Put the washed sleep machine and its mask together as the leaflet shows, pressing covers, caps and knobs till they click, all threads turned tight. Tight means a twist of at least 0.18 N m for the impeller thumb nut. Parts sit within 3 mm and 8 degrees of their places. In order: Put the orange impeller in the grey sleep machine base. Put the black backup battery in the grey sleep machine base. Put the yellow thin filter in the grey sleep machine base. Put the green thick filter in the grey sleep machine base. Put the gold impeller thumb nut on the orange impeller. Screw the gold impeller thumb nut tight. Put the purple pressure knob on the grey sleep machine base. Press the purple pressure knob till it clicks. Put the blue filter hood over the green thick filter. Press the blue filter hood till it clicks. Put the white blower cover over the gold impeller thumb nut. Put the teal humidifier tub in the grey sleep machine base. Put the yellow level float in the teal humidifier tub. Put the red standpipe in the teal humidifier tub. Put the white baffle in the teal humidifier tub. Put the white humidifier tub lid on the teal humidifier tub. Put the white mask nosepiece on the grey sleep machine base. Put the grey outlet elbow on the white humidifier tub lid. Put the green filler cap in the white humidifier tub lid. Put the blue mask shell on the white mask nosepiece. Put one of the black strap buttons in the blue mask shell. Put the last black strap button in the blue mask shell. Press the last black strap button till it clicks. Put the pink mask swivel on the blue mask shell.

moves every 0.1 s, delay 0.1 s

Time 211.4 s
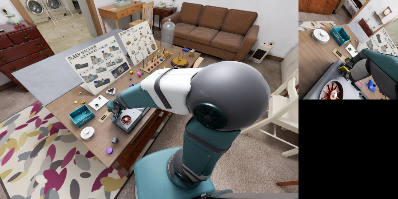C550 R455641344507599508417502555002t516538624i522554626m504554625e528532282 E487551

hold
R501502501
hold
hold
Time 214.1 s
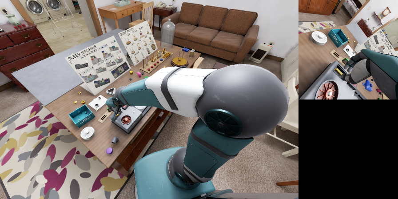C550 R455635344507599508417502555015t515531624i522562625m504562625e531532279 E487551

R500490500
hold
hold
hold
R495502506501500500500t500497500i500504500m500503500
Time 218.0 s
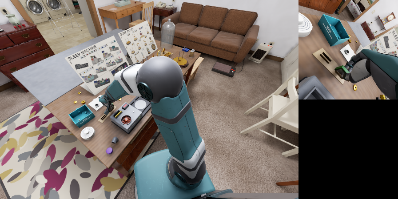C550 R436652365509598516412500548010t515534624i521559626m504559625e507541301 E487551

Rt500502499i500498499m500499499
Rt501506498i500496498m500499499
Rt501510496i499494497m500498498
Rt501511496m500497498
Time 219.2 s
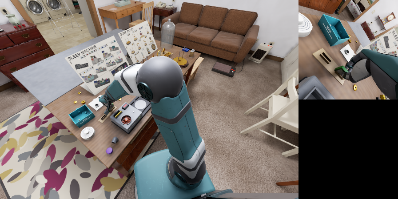C550 R436652365509598516412500548005t515536624i521556626m504557626e507541301 E487551

R500487501
R501481502
R504472504500501500500
R508464508500503500500
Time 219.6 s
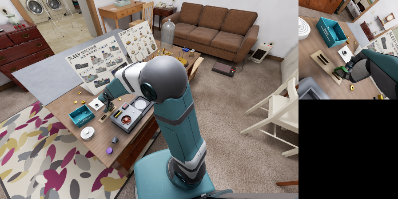C550 R436647365509598516412500548005t515536624i521556626m504557626e509540299 E487551

R512457514500504500500
R515453518500505500500
R516454518500505500500
R515459516500504500500
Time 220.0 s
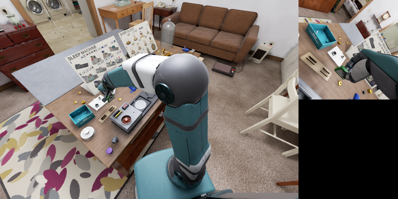C550 R441630370509598516415500553005t515536624i521556626m504557626e517536294 E487551

R511470513500503499500
R508480509500502500500
R505491505
R502497502
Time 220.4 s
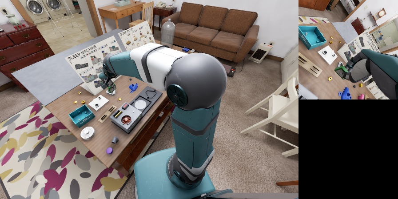C550 R445616375510598515418500557005t515536624i521556626m504557626e521534291 E487551

hold
hold
R501500500500500500500
B491500500
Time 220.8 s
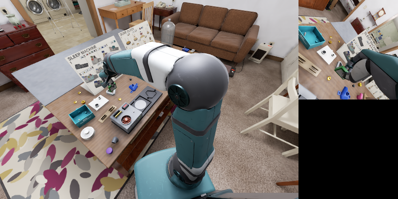C550 R446615376510598515418500557005t515536624i521556626m504557626e521534291 E487551

R500500500 B476500500
B461500500
B451500500
B449500500
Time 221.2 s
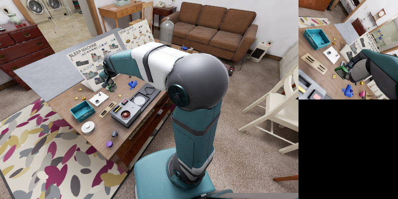C550 R446615376510598515418500557005t515536624i521556626m504557626e521534294 E487551

B454500500
B465500500
B481500500
hold
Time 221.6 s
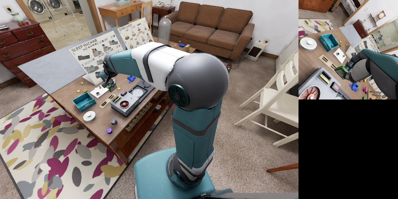C550 R446615376510598516418499557005t515536624i521556626m504557626e521534293 E487551

hold
hold
hold
hold
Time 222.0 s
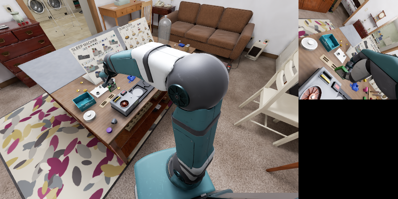C550 R446615376510598515418500557005t515536624i521556626m504557626e521534291 E487551

R500501500
R500507500
R500515499
R499523499
R499527499
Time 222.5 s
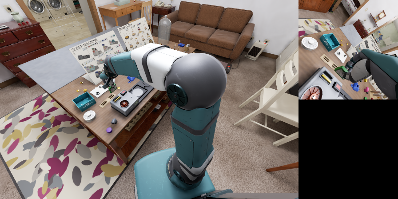C550 R446617376510598515418500557005t515536624i521556626m504557626e521535292 E487551

R499525499499500500500
R499519499
R500510499
hold
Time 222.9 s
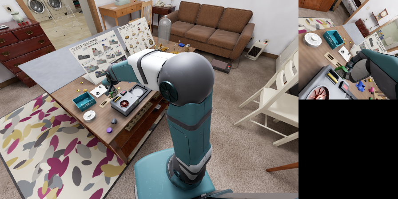C550 R445629375511598514418500557005t515536624i521556626m504557626e518536295 E487551

hold
hold
Rm501496497
hold
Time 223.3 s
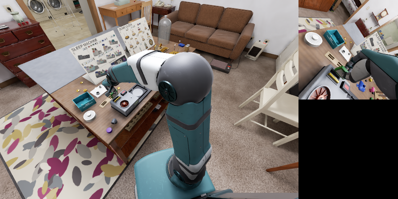C550 R445629375511598515418500557005t515536624i521556626m504557626e518536295 E487551

hold
hold
hold
R500502501
R499505501499500499500
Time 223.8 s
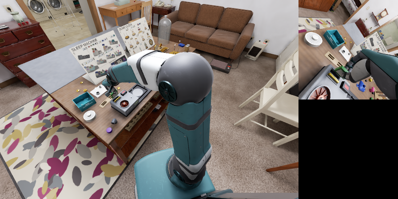C550 R445629375511598515418500557005t515536624i521556625m505557625e518536295 E487551

R499507501498500499500
R499508501498500498500
R499508501498500498500
R498508502498500498500
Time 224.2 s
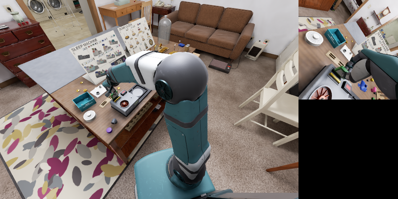C550 R445632375512598512418503557005t515536624i521556625m505557625e516537297 E487551

R498508502498500498500
R499508501498500499500
R500507500499500499500
R500504500
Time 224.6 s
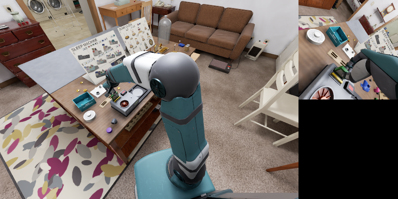C550 R444636376515598509418507557005t515536624i521556625m505557625e514539300 E487551

R499502501
hold
R499500501
hold
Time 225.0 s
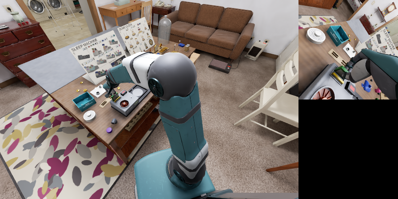C550 R444637376515598509418508557005t515536624i521556625m505557625e513539301 E487551

hold
R500501500
R500501499501500501500m500496499
R501502499502500502500
R502502498503501503500
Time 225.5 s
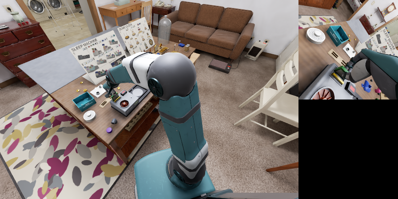C550 R444637376515598510418507557005t515536624i521556625m505557625e513539301 E487551

R502501498503501503500
R502501498503500503500
R502502498503500503500
R501503499502500502500
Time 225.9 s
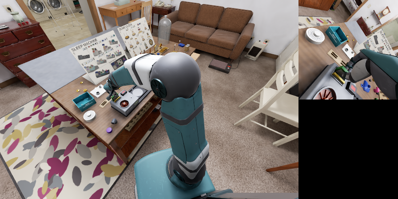C550 R445638376511598514418501558005t515536624i521556625m505557625e514538299 E487551

R500503500
R500503500
R501503499
hold
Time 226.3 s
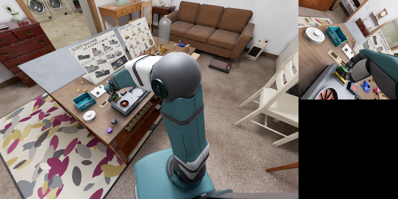C550 R445639376509598516418498558005t515536624i521556625m505557625e514538299 E487551

hold
hold
R500500500
hold
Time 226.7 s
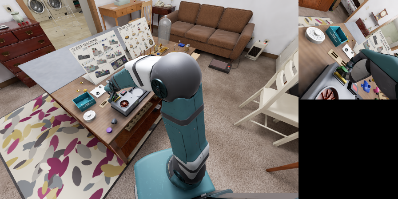C550 R445640375509598516418498558005t515536624i521556625m505557625e514538299 E487551

hold
hold
Rt501508498i500495498m500497499
Rt500503499i500498499m500499499
Rt500499500i500501500m500501500
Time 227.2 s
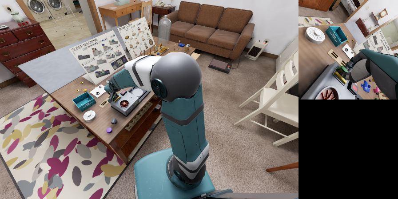C550 R445640375509598516418498558006t515536624i521556625m505557625e514538299 E487551

Rt500497500i500503500m500503500
Rt500495500i500504500m500505500
Rt500493500i500507499m500506499
Rt500492501i500505500m500504500
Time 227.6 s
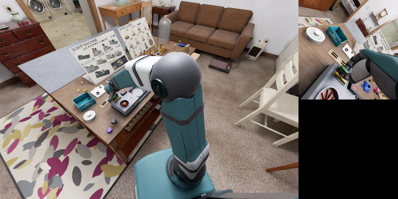C550 R445640375509598516418498558011t515534624i521560625m505561625e514538299 E487551

Rt501491501i500503500
hold
R500500500t501497500
R500498500t500502500
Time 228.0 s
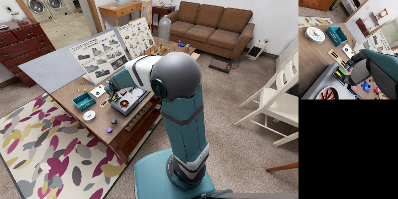C550 R445640375509598516418498558023t515526624i521564625m504564625e514538299 E487551

R500493500t500504500
R500488500
R500483500
R500480500
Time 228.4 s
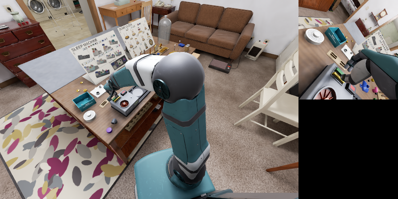C550 R445636375509598516418498558020t516529624i521564625m504564625e515537298 E487551

R500483500
R500487500
R500493501
hold
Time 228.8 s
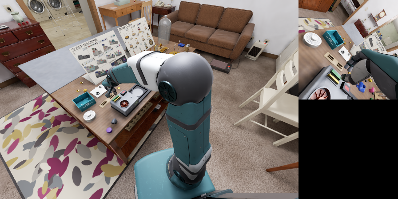C550 R445629375509598516418498558019t516530624i521564625m504564625e518536295 E487551

hold
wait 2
Rt499496501i499505501m500497498
Rt499485503i498518503m500486487
Rt499470501i496530501m501481470
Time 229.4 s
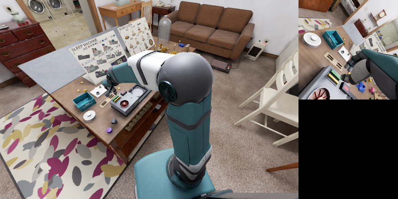C550 R445629375509598516418498558022t515528625i521567626m504562624e518536295 E487551

Rt500466498i495533497m502484459
Rt501473496i496523495m501493468
Ri498512497m501498483
Rm500499494
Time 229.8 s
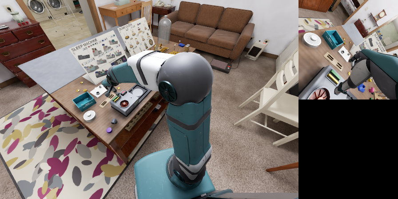C550 R445629375509598516418498558066t515492624i516603624m506543581e518536295 E487551

Rm500501495
Rt500499500
hold
B501500501
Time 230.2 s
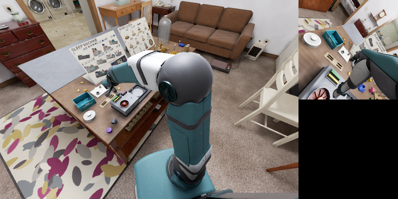C550 R445629375509598516418498558072t515488623i516606624m506544575e518536295 E487551

B508500510
B523501526
R499501501 B537501542
R499501501 B544502549
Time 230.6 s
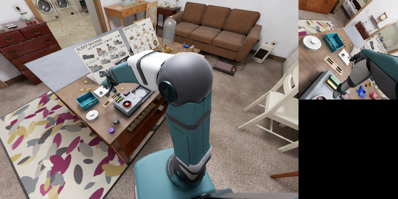C550 R445629376509598516418498558072t515488623i516606624m506544574e518536294 E487551

B542502548
B532501536
B516500516
R501499500
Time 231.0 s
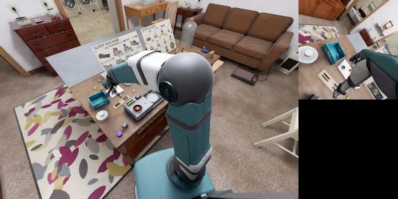C550 R445630375509598515418498558072t515488623i516606624m506544574e518536294 E487551

hold
R500500500
hold
hold
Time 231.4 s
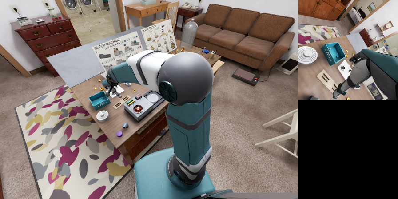C550 R445629375509598516418498558072t515488623i516606624m506544574e518536295 E487551

R496500505499502501500t500504501i500496501
R490501512497505502500t500511501i500489501
R481502521496508504500i500488501
R474502529495511506500t500511499i500487495
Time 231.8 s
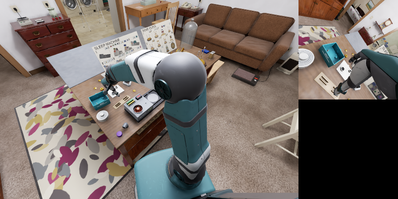C550 R442629379507599512421498562060t516495624i516597625m506544574e516537297 E487551

R470505536494513508500t500510494i500487488
R468510539493514508500t499513487i500487483
R469518538493514508500t500512484i501489488
R471526536494513508500t501510488i501497494
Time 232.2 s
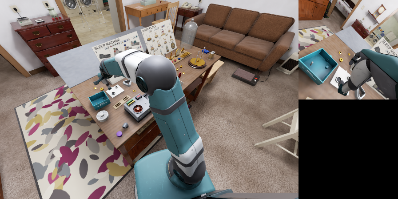C550 R428633394498600501435498576035t515511616i516579611m506544574e506546310 E487551

R473533534495512508500i500497499
R475537532495512507500i500497500
R478536530496511507500i500499500
R481531526497509506500t500503499i501498499m500500499
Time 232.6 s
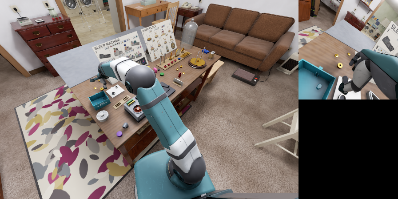C550 R416647407488599493450500587026t516518607i516574608m506544574e495561323 E487551

R486522519498506504500i500499500m500499500
R491515512499504503500t500501499i500497499m500500499
R496507506t500502500i500495499m500500497
R499502502500501501500t500500501i500501500m500500501
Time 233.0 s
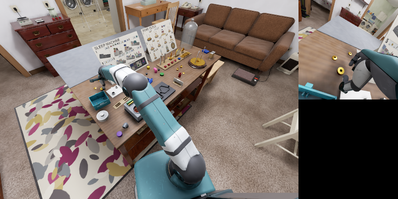C550 R410656414482598491457501591022t516521606i517572607m506544574e489574331 E487551

Ri500502501m500500501
hold
hold
hold
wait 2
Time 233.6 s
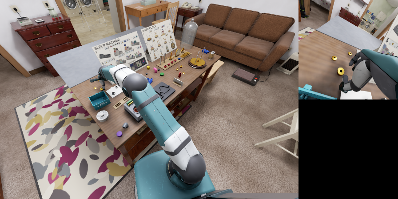C550 R410656415482598491458500591023t516521607i517573608m506544574e489575331 E487551

hold
R498503499
R495506499500499500500
R493511498
R493514498500499500500
R495514498
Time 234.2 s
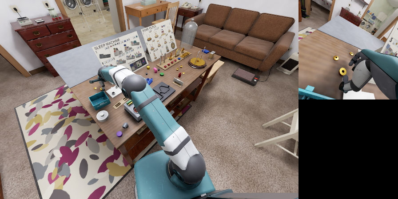C550 R409658414482598491457500590023t516521607i517573608m506544574e487577331 E487551

R497513499
R499511500
R500508500
R500505500
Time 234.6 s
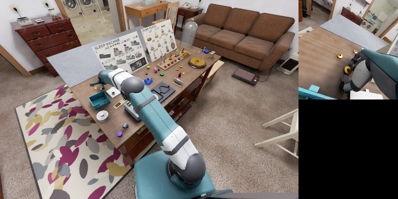C550 R407664414482598491456500590023t516521607i517573608m506544574e486580332 E487551

R500505500
hold
hold
Rt500505500i500495500
hold
